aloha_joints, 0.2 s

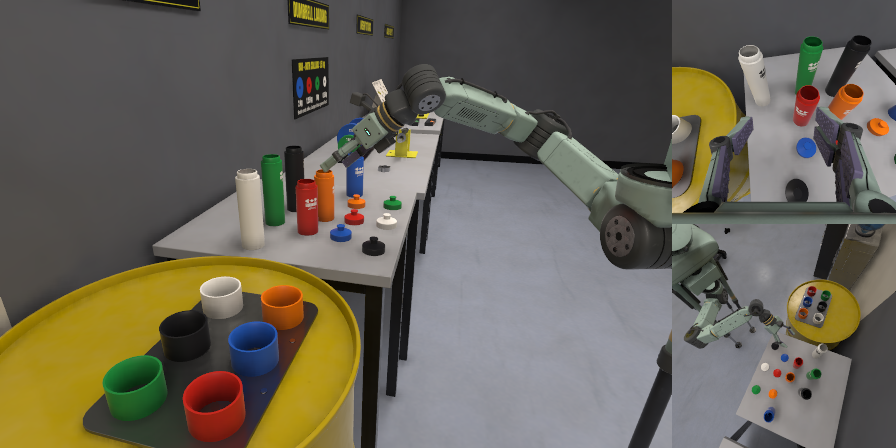R joints 56 104 -65 112 72 -78 -124, 820 27 220, 76 5 -65, 7 -100 0, 78. Torso joints 618. Base. Camera 342 811 452, 48 -79 -39, -85 -52 0
[0.986, 1.810, -1.143, 1.952, 1.251, -1.366, -2.162, 0.65, 0.618, 0.000, 0.000, 0.000]

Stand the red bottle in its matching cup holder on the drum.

[0.964, 1.788, -1.223, 1.863, 1.170, -1.305, -2.175, 0.65, 0.619, 0.000, 0.000, 0.000]
